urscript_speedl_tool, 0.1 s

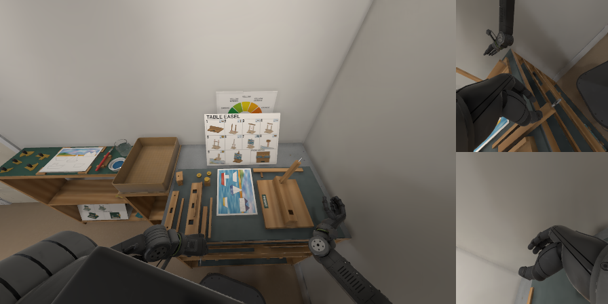R 421 584 292, -1 -21 98, 99 12 4, 36, tips 13 15 105, 18 64 105, 3 63 105, -11 64 102, -23 66 92. L -104 656 122, -1 99 12, -100 0 -3, 10, tips 12 -23 104, 13 -55 106, 5 -37 63, -8 -34 55, -18 -33 50. Base. Head 17 46. Camera 722, 0 72 69, 100 0 0

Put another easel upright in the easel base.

speedl(in_tool([-0.002, 0.000, 0.003, 0.00, 0.00, 0.00]), a=5) # right
rq_move(142) # right
set_thumb([0.000, 0.000, 0.000]) # right
set_index([0.000, 0.000, 0.000]) # right
set_middle([0.000, 0.000, 0.000]) # right
set_ring([0.000, 0.000, 0.000]) # right
set_little([0.000, 0.000, 0.000]) # right
speedl(in_tool([-0.029, -0.005, -0.008, 0.01, 0.38, 0.06]), a=5) # left
rq_move(224) # left
set_thumb([0.000, 0.000, 0.000]) # left
set_index([0.000, 0.000, 0.000]) # left
set_middle([0.000, 0.000, 0.000]) # left
set_ring([0.000, 0.000, 0.000]) # left
set_little([0.000, 0.000, 0.000]) # left
set_base([0.000, 0.000, 0.00])
set_head([0.00, 0.00])
